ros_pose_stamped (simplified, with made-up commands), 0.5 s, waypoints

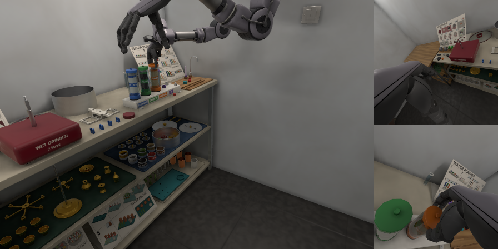R 400 -380 1013, 1 0 -100, 15 -99 0, 52, tips 13 12 124, 23 79 125, 5 79 125, -12 43 56, -28 40 50. L 554 285 1185, 0 0 -100, -100 0 0, 96, tips 15 12 123, 26 -105 124, 5 -106 125, -16 -106 122, -40 -102 103. Base. Camera 672 936 1252, -30 -85 -42, -94 35 -3
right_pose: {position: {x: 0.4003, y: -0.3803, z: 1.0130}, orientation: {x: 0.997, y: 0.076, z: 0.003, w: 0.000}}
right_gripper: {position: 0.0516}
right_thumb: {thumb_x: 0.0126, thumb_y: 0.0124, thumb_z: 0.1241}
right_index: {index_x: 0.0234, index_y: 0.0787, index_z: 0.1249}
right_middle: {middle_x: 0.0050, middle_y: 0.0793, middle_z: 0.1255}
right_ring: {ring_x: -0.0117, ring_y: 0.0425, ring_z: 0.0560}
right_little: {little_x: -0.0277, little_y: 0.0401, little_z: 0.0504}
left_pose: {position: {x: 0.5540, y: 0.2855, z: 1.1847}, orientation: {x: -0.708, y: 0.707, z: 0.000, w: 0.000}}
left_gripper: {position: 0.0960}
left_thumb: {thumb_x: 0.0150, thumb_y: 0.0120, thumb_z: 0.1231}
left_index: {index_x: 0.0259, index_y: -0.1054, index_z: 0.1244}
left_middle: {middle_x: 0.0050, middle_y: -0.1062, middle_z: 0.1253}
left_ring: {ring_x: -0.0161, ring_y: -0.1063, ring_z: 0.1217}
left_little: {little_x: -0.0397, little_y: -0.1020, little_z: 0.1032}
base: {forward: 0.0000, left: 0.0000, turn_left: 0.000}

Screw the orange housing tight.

right_pose: {position: {x: 0.3994, y: -0.3808, z: 1.0131}, orientation: {x: 1.000, y: 0.018, z: 0.002, w: 0.001}}
right_gripper: {position: 0.0367}
right_thumb: {thumb_x: 0.0177, thumb_y: 0.0274, thumb_z: 0.1229}
right_index: {index_x: 0.0234, index_y: 0.0716, index_z: 0.1249}
right_middle: {middle_x: 0.0050, middle_y: 0.0713, middle_z: 0.1231}
right_ring: {ring_x: -0.0116, ring_y: 0.0426, ring_z: 0.0559}
right_little: {little_x: -0.0273, little_y: 0.0394, little_z: 0.0509}
left_pose: {position: {x: 0.5533, y: 0.2853, z: 1.1841}, orientation: {x: -0.707, y: 0.707, z: 0.000, w: -0.001}}
base: {forward: -0.0002, left: 0.0000, turn_left: 0.000}
